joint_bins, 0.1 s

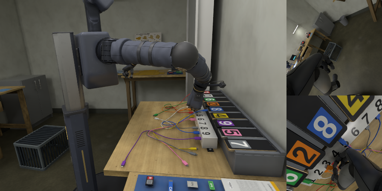R joints 83 68 -106 101 -75 53 -29, 503 -270 78, 41 76 -51, -44 -32 -84, 0, tips 13 39 107, 19 50 108, 7 44 70, -10 41 62, -22 40 56. L joints 111 63 -128 111 -95 106 -29, 388 412 147, -19 -7 -98, 34 -94 0, 7, tips 18 -32 107, 18 -62 108, 7 -44 74, -10 -40 66, -21 -39 59. Torso joints 707. Base. Camera -198 -1008 432, 44 86 -28, 88 -47 -5

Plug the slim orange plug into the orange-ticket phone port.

128 128 128 128 128 128 128 0 128 129 127 128 128 127 128 128 128 128 128 128 128 128 128 128 128 128 128 128 128 128 17 128 128 128 128 128 128 128 128 128 128 128 128 128 128 128 128 128 128 128
